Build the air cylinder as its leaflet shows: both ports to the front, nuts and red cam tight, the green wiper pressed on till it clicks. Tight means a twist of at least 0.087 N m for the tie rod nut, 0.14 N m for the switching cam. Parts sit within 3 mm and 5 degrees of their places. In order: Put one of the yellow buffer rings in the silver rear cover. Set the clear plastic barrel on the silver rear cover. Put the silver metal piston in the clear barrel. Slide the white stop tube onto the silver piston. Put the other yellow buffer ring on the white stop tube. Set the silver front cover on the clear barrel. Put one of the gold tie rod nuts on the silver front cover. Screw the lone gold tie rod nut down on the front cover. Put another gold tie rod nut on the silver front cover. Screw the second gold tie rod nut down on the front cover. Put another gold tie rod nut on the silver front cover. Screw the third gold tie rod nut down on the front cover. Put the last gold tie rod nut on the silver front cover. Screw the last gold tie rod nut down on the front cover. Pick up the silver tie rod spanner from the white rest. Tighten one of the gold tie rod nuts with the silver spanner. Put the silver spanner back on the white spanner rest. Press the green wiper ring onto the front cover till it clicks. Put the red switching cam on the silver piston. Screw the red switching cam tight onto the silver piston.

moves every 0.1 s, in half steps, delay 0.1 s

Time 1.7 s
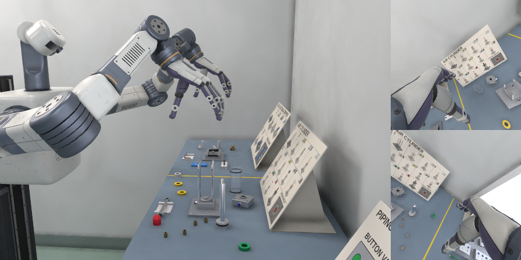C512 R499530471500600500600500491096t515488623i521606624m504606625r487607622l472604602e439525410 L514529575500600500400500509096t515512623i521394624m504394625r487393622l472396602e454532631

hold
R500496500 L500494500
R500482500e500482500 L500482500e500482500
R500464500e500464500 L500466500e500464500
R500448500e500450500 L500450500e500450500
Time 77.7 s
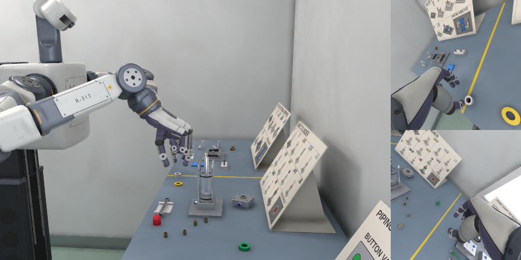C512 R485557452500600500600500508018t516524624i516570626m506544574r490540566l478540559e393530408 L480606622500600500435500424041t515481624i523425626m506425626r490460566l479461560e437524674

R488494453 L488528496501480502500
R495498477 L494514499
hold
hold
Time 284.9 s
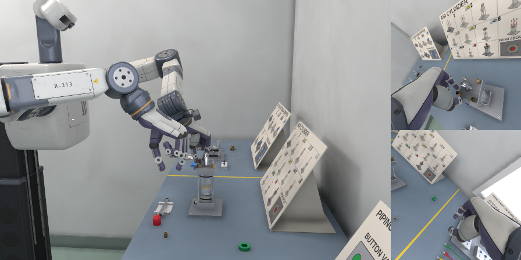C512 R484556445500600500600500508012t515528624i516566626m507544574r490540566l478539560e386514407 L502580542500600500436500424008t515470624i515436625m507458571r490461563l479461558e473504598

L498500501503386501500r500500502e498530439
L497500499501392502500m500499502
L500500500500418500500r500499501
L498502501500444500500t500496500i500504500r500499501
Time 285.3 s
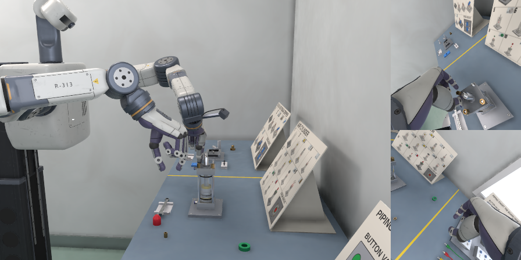C512 R484556445500600500600500508012t515528624i516566626m507544574r490540566l478539560e386514407 L502580542500600500495500400008t515470624i515436625m507458573r490461565l479461559e473509590

L498502501500470500500m499499501e498500487
L497500499500486500500t500496500i501505500e494478484
Lt500496500i501505500
L500498500500506500500
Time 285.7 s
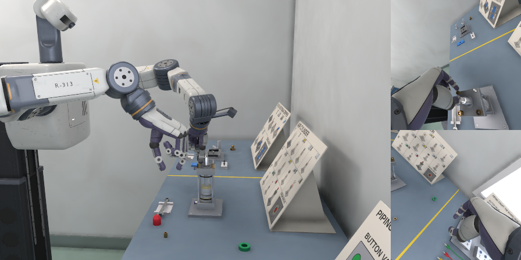C512 R484556446500600500600500509012t515528624i516566626m507544574r490540566l478539560e386514407 L502580542500600500522500402003t515466624i516441625m506456574r490460566l479461559e473509587

L501500502500518500500t500498499i500502499m500500499e504508509
L501500502500534500500t500495498i501506497m500500497r500500498l500500498
L501500502500564500500t500491497i501510496r500500497l501500497
L500500500500592500500i501509497m500500497r500500497
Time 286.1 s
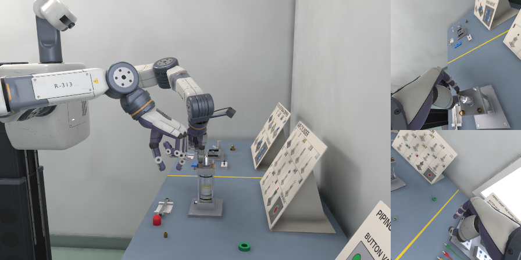C512 R484556445500600500600500509012t515528624i516566626m507544574r490540566l478539560e386514407 L502580542500600500507500400000t515465624i516443625m506456573r490460565l478461558e473509589

L500498500500608500500t501490497m500500497r500500497l501499497e499460546
L500498500500612500500m500500497r500500497
L501498502500612500500i502509497m500500497r500500497l500500498
L501500502499612498500m500500497r500500497l500500498
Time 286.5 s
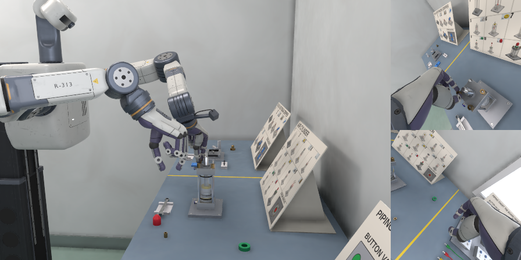C512 R484556445500600500600500509012t515528624i516566626m507544574r490540566l478539560e386514407 L502580542500600500441500419000t515464624i516444625m506456569r490460561l479460555e473502599

L501500502499610498500
L500498500500612500500t501490497i501509497m500500497r500499498l500499498
L500498500500612500500e485486596
L500500500498608501500m500500497r500499498
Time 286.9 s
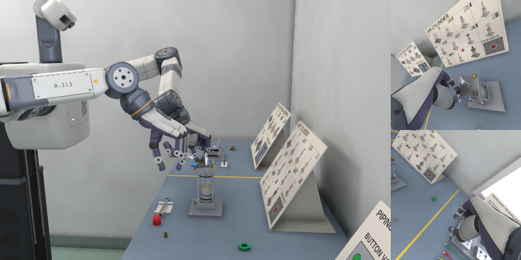C512 R484556445500600500600500509012t515528624i516566626m507544574r490540566l478539560e385514407 L502580542500600501402500480000t515464624i517444625m506456566r490459558l479459552e471499616

L500498500497584499500
L500498500497556499500m500499498r499499499l500499499e488502547
L500500500500528500500
L502500499500510500500
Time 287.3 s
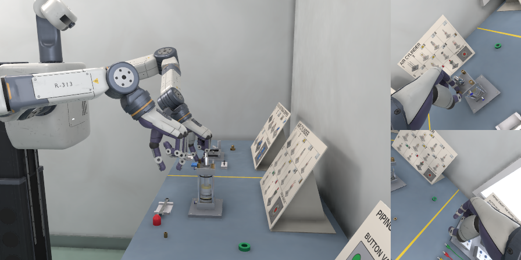C512 R484556446500600500600500509012t515528624i516566626m507544574r490540566l478539560e386514407 L502580542501600500405500531000t516464624i516443625m506455563r490458556l478458551e469498627

Lr500498499
L500498500
hold
Lt501495498i501505498r500501500
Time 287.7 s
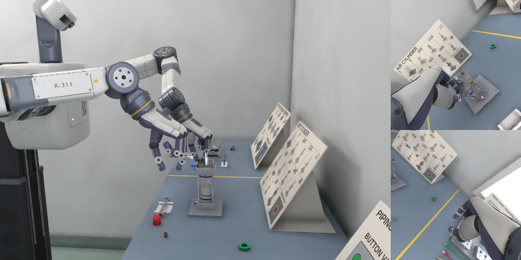C512 R484556445500600500600500509012t515528624i516566626m507544574r490540566l478539560e386514407 L502580542501600500405500532000t515464624i516443625m506455563r490457556l478458551e469498627

L500500500500496500500t499500500i500501500
L500500500500488500500t500502500i500498500
L499500498500476500500t500504500i499496500
L499500498500452500500i499496500
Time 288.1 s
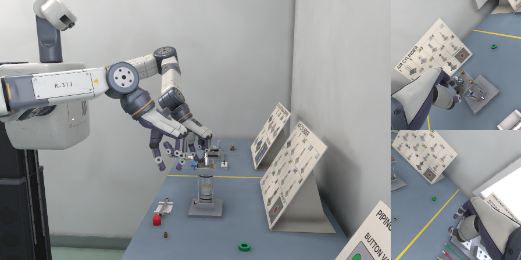C512 R484556445500600500600500509012t515528624i516566626m507544574r490540566l478539560e386514407 L502580542501600500404501530002t515465624i516442625m506455563r490458556l478458551e469499626

L501502497501422502500i499496500m500500501r500500501l500500501e515500432
L502502499501400502500t500502500m500499503r500501504l500501501
L502500499500390500500m500502506l501502505e514508402
L500500500500388500500i500499500m500502508r500501506l500501503
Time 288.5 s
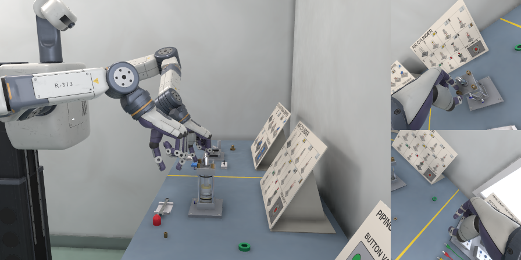C512 R484556446500600500600500509012t515528624i516566626m507544574r490540566l478539560e386514407 L502580542500600500401500486008t515469624i515437625m506454564r490458557l478458552e471499616

L500500500500388500500l501501505e508522411
L498500501501388502500m500499503r500501505l500501504
L498500501503388501500m500500502r500500502l501501503
L498502501503386501500m500500502r500500502l500500502e501538437
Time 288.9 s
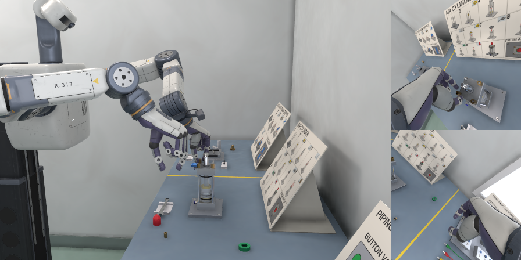C512 R484556445500600500600500509012t515528624i516566626m507544574r490540566l478539560e386514407 L502580542500600499443499418008t515470624i516436625m506456572r490460565l478461558e473505597

L500502500501388502500m500500502e497526442
L500500500500404500500
L500498500500430500500m500500501e501534480
L498500501501460502500t500497500i500505500
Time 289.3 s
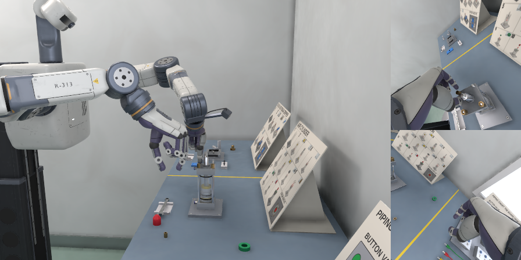C512 R484556445500600500600500509012t515528624i516566626m507544574r490540566l478539560e386514407 L502580542500600500509500400008t515470624i516436625m506456574r490460566l478461559e473511588

L498502501501480502500e496490486
L500502500500492500500t500497501i500505500
L500498500499500498500t500497501i501504500
L500500500500512500500t500496500
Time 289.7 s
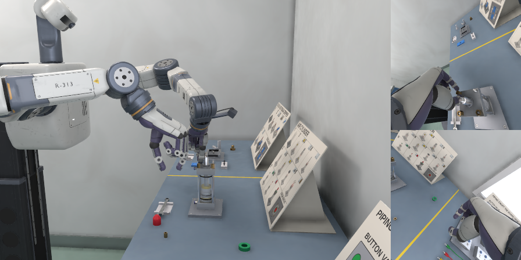C512 R484556446500600500600500509012t515528624i516566626m507544574r490540566l478539560e386514407 L502580542500600500522501402003t515467624i516441625m506456574r490460566l478461559e473510587

L500500500500524500500t500497499i500504499e501498509
L500500500500548500500t500494497i501508497m500500498r500500498l501500499
L500500500500578500500t501490496i502511496m500500497r500500497l501500497
L500498500500602500500t501490497i502511496m500500497r500500497
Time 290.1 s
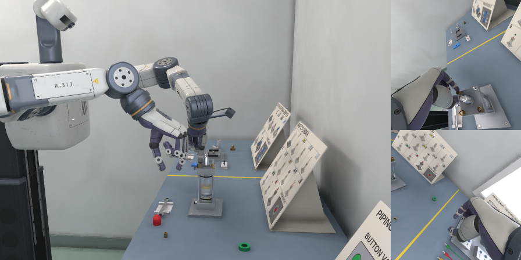C512 R484556445500600500600500509012t515528624i516566626m507544574r490540566l478539560e386514407 L502580542500600500501500400000t515465624i516444625m506456573r490460565l479461559e473508590

L500498500500610500500m500500497r500500497l501500497
L501498502500614500500m500500497r500500497
L501498502499612498500m500500497r500500497l500500498
L500498500499612498500m500500497r500500497l500500498
